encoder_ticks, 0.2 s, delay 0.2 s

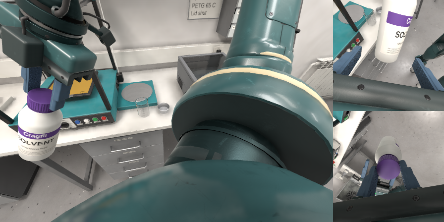R joints -11 137 43 131 -48 42 138, 361 -97 1267, 39 44 -81, -87 -13 -48, 42. L joints 56 21 -28 101 -85 98 -52, 433 29 1191, -14 -77 -63, -90 36 -23, 100. Torso joints 486. Camera 73 -67 1415, 38 -58 -72, -84 -55 0
1920,3607,2536,3533,1504,2521,3615,42,2682,2286,1734,3197,1080,3168,1456,100,486

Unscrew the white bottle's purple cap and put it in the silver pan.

1914,3615,2544,3529,1505,2510,3613,32,2678,2284,1730,3199,1076,3163,1455,100,486
